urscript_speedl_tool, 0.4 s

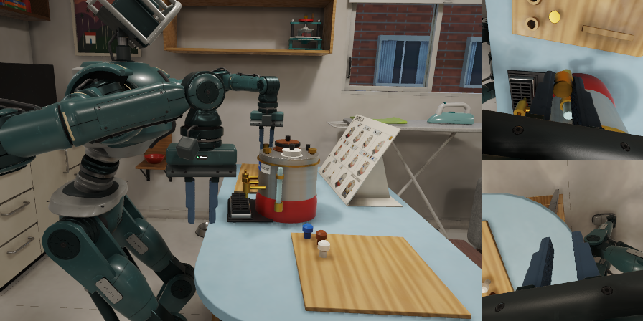R -62 237 572, -1 100 -1, -100 -1 -9, 24. L 93 247 1227, 0 100 0, 99 0 -12, 21. Base. Camera 428, 0 24 97, 100 -2 0

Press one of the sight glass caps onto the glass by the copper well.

speedl(in_tool([0.000, 0.000, 0.000, 0.00, 0.00, 0.00]), a=5) # right
rq_move(200) # right
speedl(in_tool([-0.100, 0.041, -0.056, 0.01, 0.01, -0.30]), a=5) # left
rq_move(230) # left
set_base([0.000, 0.000, 0.000])
